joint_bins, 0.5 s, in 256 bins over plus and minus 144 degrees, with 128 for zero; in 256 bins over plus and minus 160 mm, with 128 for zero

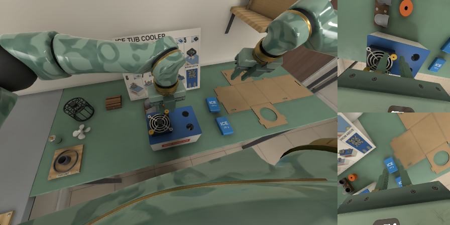R joints 116 85 -100 134 -136 105 38, 405 -381 214, 31 -12 -94, -39 -92 -1, 30. L joints 104 -1 -97 99 -116 98 66, 371 -77 155, -1 0 -100, -4 -100 0, 31. Torso joints 298. Base. Camera 147 -19 518, 50 -15 -85, -28 -96 0

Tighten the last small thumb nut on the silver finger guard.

128 128 128 128 128 128 128 69 123 128 132 128 121 134 168 71 127 128 128 128
